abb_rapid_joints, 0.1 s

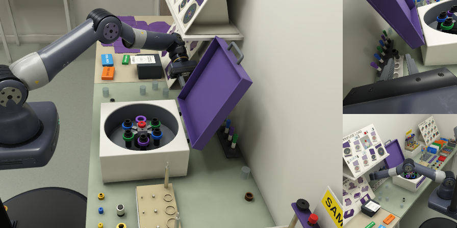R joints -28 75 34 -58 96 -66, 673 119 130, 17 -87 -47, -98 -20 1, 32. Torso joints 494. Base. Camera 400 -862 792, 16 78 -61, 99 -16 6
MoveAbsJ [-28.4,75.0,33.8,-58.1,95.6,-65.7], vmax, fine, tool0;
g_MoveTo 31.9;
Set_torso [493.9];
Set_base [0.0,0.0,0.0];

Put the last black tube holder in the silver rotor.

MoveAbsJ [-25.3,83.3,20.4,-59.9,97.4,-70.5], vmax, fine, tool0;
Set_base [-0.1,-0.2,0.0];
